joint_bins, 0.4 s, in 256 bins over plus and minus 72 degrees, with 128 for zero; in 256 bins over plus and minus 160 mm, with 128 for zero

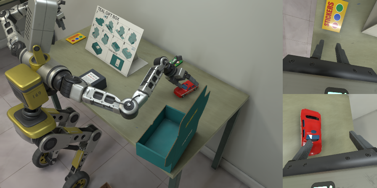R joints 60 69 -43 87 39 -84 -3, 528 -577 868, 46 -56 -69, -1 -78 62, 108. L joints 127 73 -104 108 102 -101 34, 398 354 917, 14 0 -99, -2 -100 -1, 35. Torso joints 218. Base. Camera -393 -1068 1818, 53 47 -71, 66 -75 -1

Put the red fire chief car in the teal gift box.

129 128 129 130 132 122 129 254 128 128 128 128 128 128 128 80 128 128 128 128
